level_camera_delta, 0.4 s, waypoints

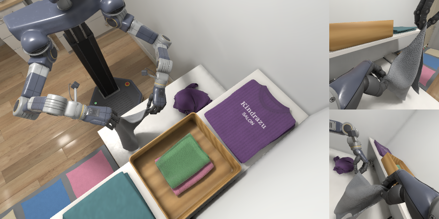R -225 822 281, 26 96 -4, 96 -27 -3, 0, tips 17 44 122, 22 57 126, 4 55 124, -13 50 122, -28 52 109. L -87 965 388, -52 81 -27, -31 12 94, 0, tips 15 -42 122, 21 -58 125, 4 -57 124, -13 -54 121, -28 -56 109. Base. Camera 1286, 0 93 37, 100 0 0

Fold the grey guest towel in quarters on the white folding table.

R501506488500522497500t501514494i498487495m500496498r500500500l500500500 L522471505500494480499t502486494i499509497m499504499r500499500l500500500 B500500500
